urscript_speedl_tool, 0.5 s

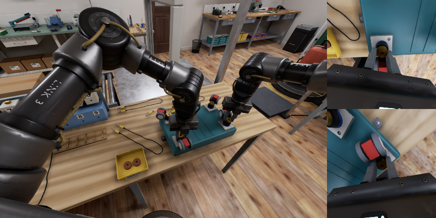R 333 493 431, 0 100 0, 97 0 -24, 24. L 78 493 326, 0 100 0, 100 0 8, 25. Base. Camera 602, 0 70 71, 100 0 0

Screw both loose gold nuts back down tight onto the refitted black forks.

speedl(in_tool([-0.007, 0.010, 0.000, 0.00, 0.01, 2.14]), a=5) # right
rq_move(255) # right
speedl(in_tool([0.007, -0.011, 0.000, 0.00, 0.00, 2.15]), a=5) # left
rq_move(255) # left
set_base([0.000, 0.000, 0.000])
